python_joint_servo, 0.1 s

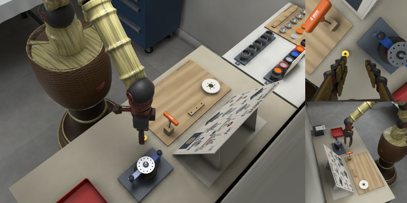R joints 15 17 30 87 0 46 -51, 597 -151 125, 0 0 -100, 59 -81 0, 46. Torso joints 243. Base. Camera 908 -507 1039, -34 45 -83, 79 61 1
arm.servo_j([0.261, 0.293, 0.517, 1.527, -0.002, 0.802, -0.894])
arm.gripper.move(0.046)
torso.move(0.243)
base.move(0.000, 0.000, 0.000)

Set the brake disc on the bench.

arm.servo_j([0.283, 0.325, 0.497, 1.481, -0.001, 0.835, -0.465])
arm.gripper.move(0.079)
